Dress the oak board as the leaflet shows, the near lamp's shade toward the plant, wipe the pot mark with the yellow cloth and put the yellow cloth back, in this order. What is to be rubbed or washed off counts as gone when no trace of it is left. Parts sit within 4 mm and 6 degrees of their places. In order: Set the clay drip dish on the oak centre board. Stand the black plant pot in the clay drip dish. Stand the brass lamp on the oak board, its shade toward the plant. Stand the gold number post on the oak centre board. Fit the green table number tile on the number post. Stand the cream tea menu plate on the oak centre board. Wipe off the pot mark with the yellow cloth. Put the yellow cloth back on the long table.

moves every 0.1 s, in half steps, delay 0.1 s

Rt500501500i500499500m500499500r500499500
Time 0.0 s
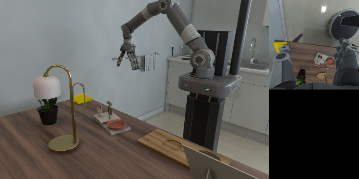C517 R485574650500600500578500438152t500408676i530590678m500590678r470590678e548467583

R503504495500494500500t500509500i500491500m500491500r500491500
R508510486500482500500t500508502i500499501m500499501r500499501
R513516474500470500500t500512504i500495502m500495502r500495502
R520522464500458500500t500502499i500497499m500497499r500497499
R525526459500448500500t500500498i500492499m500492499r500492499
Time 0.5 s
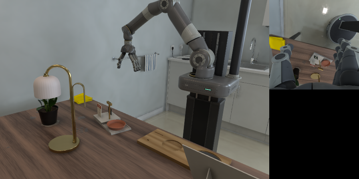C517 R487577646500600500588500452145t500417679i530585680m500585680r470585680e549465582

R527530453500444500500t500498497i500499498m500499498r500499498
R527532453500444500500t500500498i500498499m500498499r500498499
R527532453500442500500t500502500e524486496
R525530453500442500500t500508502i500494501m500494501r500494501e525488498
R526530455500444500500t500520504i500488502m500488502r500488502e519488497
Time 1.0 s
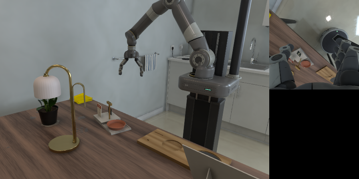C517 R494585633500600500600500505138t500418676i530579678m500579678r470579678e556461580

R527530453498444499500t500504501i500498501m500498501r500498501e516490496
R527532453499444498500t500495498i500504499m500504499r500504499e516492496
R527532453500442500500e515492498
R527530453500442500500e513492497
R527530453500444500500e511494497
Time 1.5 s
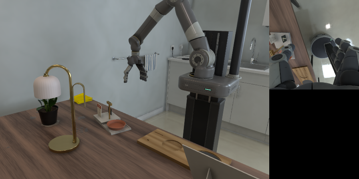C517 R501594620500600500582500557134t500420677i530577678m500577678r470577678e561458579

R525532453500444500500e511496499
R527532453498444499500
R527530453498444499500
R524528457500446500500
R523528459500448500500
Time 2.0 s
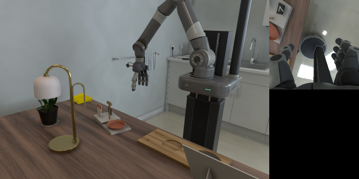C517 R508603607500600500540500592136t500419676i530578678m500578678r470578678e563456578

R519522466500458500500
R514516477500472500500
R507508487500484500500
R503504495
hold
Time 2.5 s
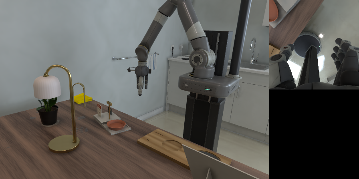C517 R512607600500600500511500599136t500419676i530578678m500578678r470578678e563456578

hold
hold
E497500
E479499
E452497
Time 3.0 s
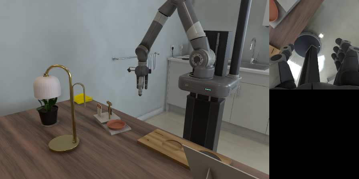C517 R512607600500600500511500599136t500419676i530578678m500578678r470578678e563456578

E429496
E424496
E443497
hold
hold
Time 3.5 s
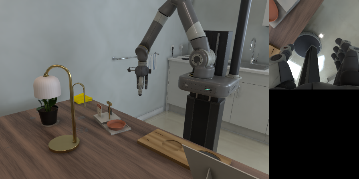C517 R512607600500600500511500599136t500419676i530578678m500578678r470578678e563456578

hold
hold
hold
hold
hold
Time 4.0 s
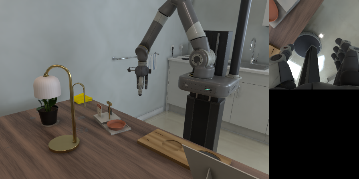C517 R512607600500600500511500599136t500419676i530578678m500578678r470578678e563456578

B500500502
B501500508
B503500515
B504500523
B505500530
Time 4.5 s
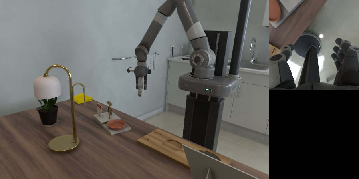C517 R511607597500600500508500600136t500419676i530578678m500578678r470578678e563456577

R500500498 B505500536
B506500542
B508500548
B509500554
B509501559
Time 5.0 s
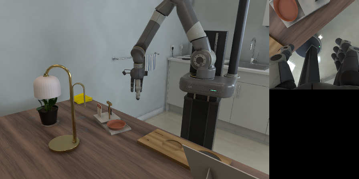C517 R504607578500600500492500600136t500419676i530578678m500578678r470578678e559456567

R500498500 B510501564
B511501568
R498500498 B512501571
B512501575
B512501578
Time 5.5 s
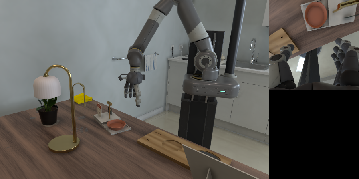C517 R499607546500600500467500594136t500419676i530578678m500578678r470578678e555456550

B513501580
B513501581
B513501582
B513501583
B513501582
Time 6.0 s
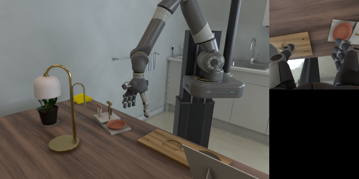C517 R505607507500600500439500580136t500419676i530578678m500578678r470578678e557456528

B513501581
B513501579
B513501578
B512501575
B511501571
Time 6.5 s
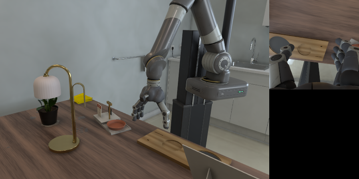C517 R523607472500600500418500557136t500419676i530578678m500578678r470578678e566456508

B510501567
B510501563
B510501558
B509501552
B507501547
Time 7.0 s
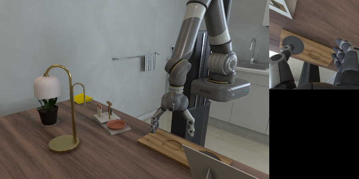C517 R544607449500600500407500536136t500419676i530578678m500578678r470578678e577456494

R499500503 B506501541
B505501535
B504501528
B503501521
B503501514
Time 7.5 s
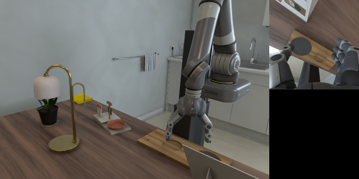C517 R558607440500600500403500523136t500419676i530578678m500578678r470578678e585456488

R498500500 B501500507
hold
hold
hold
hold
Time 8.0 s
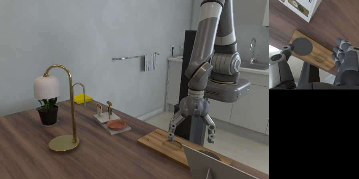C517 R559607439500600500402500521136t500419676i530578678m500578678r470578678e586456487

hold
B495500499
B488500498
B479500499
B472500499
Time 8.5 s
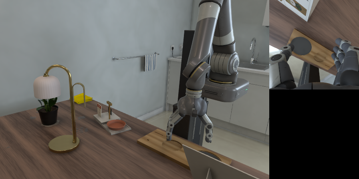C517 R556607441500600500402500521136t500419676i530578678m500578678r470578678e584456489

B464500498
B457500497
B451500496
B446500494
B441500493
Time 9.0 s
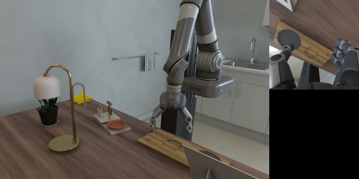C517 R538607458500600500403500523136t500419676i530578678m500578678r470578678e569456504

B437500492
B434500491
B432500490
B431501490
B431501490
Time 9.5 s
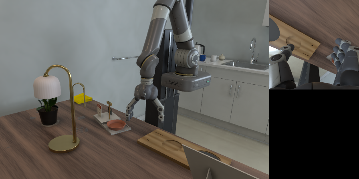C517 R511607486500600500403500526136t500419676i530578678m500578678r470578678e543456530

B431500493
B433500493
B436500491
B440501491
B444500492
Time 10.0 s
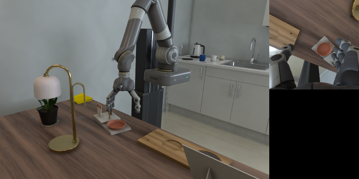C517 R483607515500600500404500529136t500419676i530578678m500578678r470578678e517456559

B449500494
B455500495
B462500494
B470500496
B477500497
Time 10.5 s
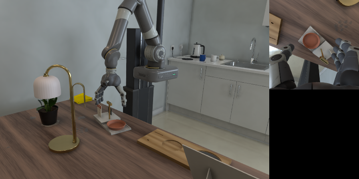C517 R465607536500600500405500531136t500419676i530578678m500578678r470578678e498456580

B484500498
hold
hold
hold
hold
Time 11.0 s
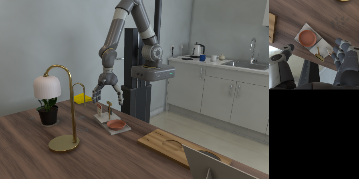C517 R461607540500600500405500532136t500419676i530578678m500578678r470578678e493456586

hold
hold
hold
R504508501500490500500
R510516499500480500500
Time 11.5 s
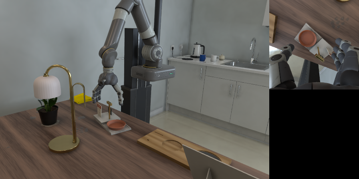C517 R461608540500600500405500531136t500419676i530578678m500578678r470578678e494456585

R516526497500470500500
R520534498500460500500
R525540498500452500500
R528544497500448500500
R528544497500448500500
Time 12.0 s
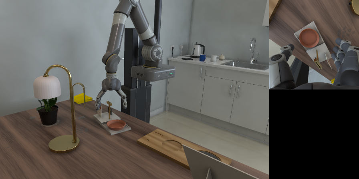C517 R466617539500600500400500494136t500419676i530578678m500578678r470578678e489460581

R526542496500448500500
R524540496500452500500
R521536500500460500500
R516526499500470500500
R510516499500480500500e489510493
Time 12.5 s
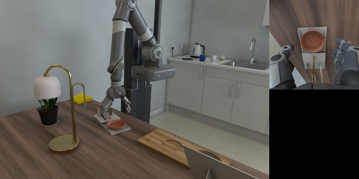C517 R473628539500600500412500452136t500419676i530578678m500578678r470578678e485466573

R506508500500490500500e491506499
Re498500501
hold
hold
hold
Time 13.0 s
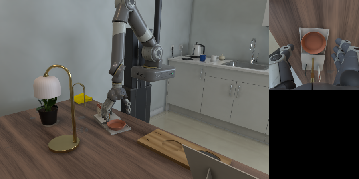C517 R474629539500600500416500446136t500419676i530578678m500578678r470578678e483467572

R496516506
R494534513
R494552513
R495562510t500505500i500496500m500496500r500496500
R496556508t500506500i500495500m500495500r500495500
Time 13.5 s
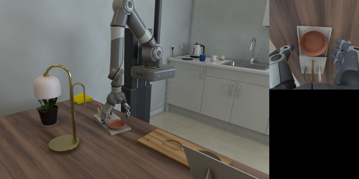C517 R473638541500600500416501446136t500419676i530578678m500578678r470578678e481472567

R499540503i500495500m500495500r500495500
R500520500i500496500m500496500r500496500
Rt500502500
Rt500499500
Rt500504501i500496501m500496501r500496501
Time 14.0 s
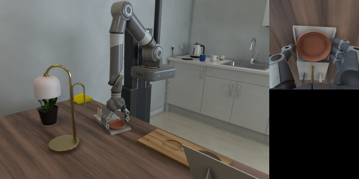C517 R473645541500600500416500446123t500426676i530572678m500572678r470572678e479479559

Rt500505500i500492500m500492500r500492500
Rt500511500i500488500m500488500r500488500
Rt500510500i500489500m500489500r500489500
Rt500499500i500501500m500499500r500501500
Rt500504501i500501501m500496501r500501501
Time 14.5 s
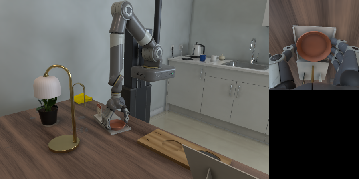C517 R473645541500600500416500446112t500431676i530560678m500566678r470560678e479479559

Rt500511502i500499501m500493501r500498501
Rt500514501i500495500m500492501r500495500
Rt500517500i500492499m500487500r500492499
Ri500493499m500485500r500493499
Rt500516500m500484500r500492500
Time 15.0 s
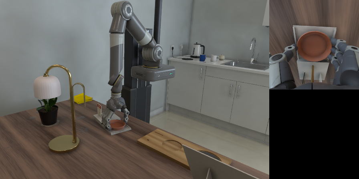C517 R473645541500600500416500446111t500432677i530559678m500566678r470560678e479479559

Rr500493500
Rm500486500
R500496500
R500482500
R505466496
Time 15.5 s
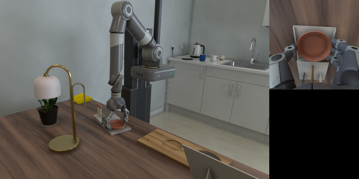C517 R473645541500600500416500446110t500432676i530558678m500565677r470559678e479479559

R522464484498498501500
R545468469500496500500
R566476451500494500500
R580480441500494500500
R589484438500492500500
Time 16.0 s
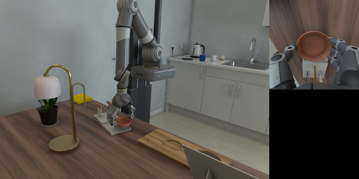C517 R484636533500600500418500443110t500432676i530558678m500565677r470559678e488472560

R589486438500492500500e552496471
R589488438499492498500e546500473
R589490436499492498500e548504472
R591490437500490500500e550506471
R591490437500490500500
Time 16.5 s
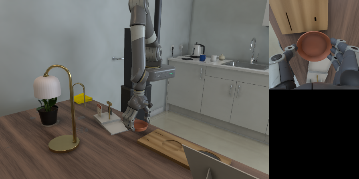C517 R509633516500600500422500437110t500432676i530558678m500565677r470559678e503471552

R589494438499492498500
R590500440499492498500
R590508440498490501500
R590514440498490501500
R585520445500492500500e542538461
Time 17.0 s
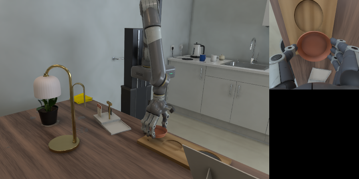C517 R534633499500600500428500431110t500432676i530558678m500565677r470559678e517476543

R576524450499494498500e535540464
R557522461497494499500e529532472
R540514474
R519506488
hold
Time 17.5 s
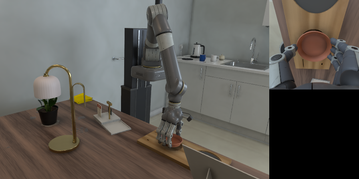C517 R550639488500600500432500427110t500432676i530558678m500565677r470559678e527485534

hold
hold
hold
R504512499
R508524498
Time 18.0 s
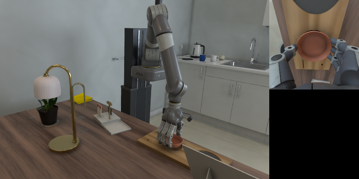C517 R550639488500600499431500427110t500432676i530558678m500565677r470559678e527485534

R507524496
R504518499
hold
hold
R498502501
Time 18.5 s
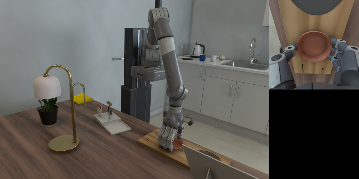C517 R552644487500600499431500427110t500432676i530558678m500565677r470559678e529489531

hold
hold
Rt500512500i500497500m500490501r500496500
Rt500504500i500499500m500496500r500499500
Rt500499500i500501500m500501500r500501500
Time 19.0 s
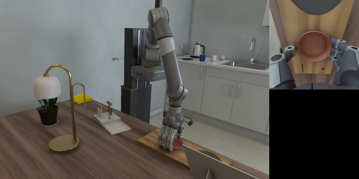C517 R551644487500600500431500427111t500431676i530558678m500565677r470559678e529489531

Rt500498500i500502500m500502500r500502500
Rt500497500i500504500m500503500r500504500
Rt500496500i500505500m500504500r500505500
Rt500490500i500515500m500511500r500517500
Ri500515500r500518500
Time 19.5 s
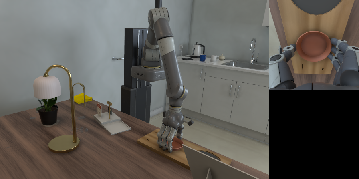C517 R551644487500600499431500427119t500427676i530563678m500570677r470563678e529489531

Rt500495500m500505500
Rr500503500
hold
Rr500498500
hold
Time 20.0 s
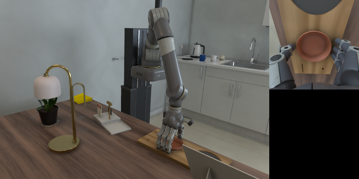C517 R551644487500600499431500427133t500421676i530576678m500577678r470578678e529489531

Rr500499500
hold
hold
R500480500
R498460501t500496500i500504500m500504501r500504500
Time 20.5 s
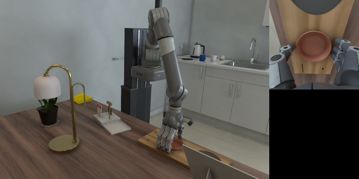C517 R551644488500600499431500427133t500421676i530576678m500577678r470577678e529489531

R489460506503498501500t500488500i500512500m500510501r500508501
R472470511505496503500t500491502i500508501m500507502r500513500
R443478518506496506500t500495501i500507500m500507500
R415482530509494510500t500496500i500504500m500505500
R398486537511492513500m500504499e463486516
